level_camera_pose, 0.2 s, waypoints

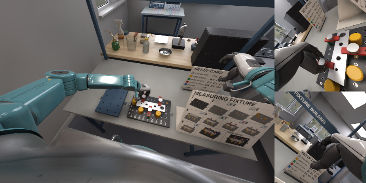R 378 275 321, 14 83 54, 20 -56 80, 65, tips 15 6 125, 24 87 125, 7 87 126. L 48 561 373, -1 100 0, -83 -1 -56, 22, tips 15 -28 124, 24 -64 125, 7 -65 125. Base. Head 14 53. Camera 660, 0 80 60, 100 0 0
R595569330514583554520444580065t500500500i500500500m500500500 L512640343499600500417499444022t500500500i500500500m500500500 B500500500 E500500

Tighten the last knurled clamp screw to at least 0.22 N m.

R595569330514583554520444580066 L512640343499600499404499471007t501487496i499506498m500508497
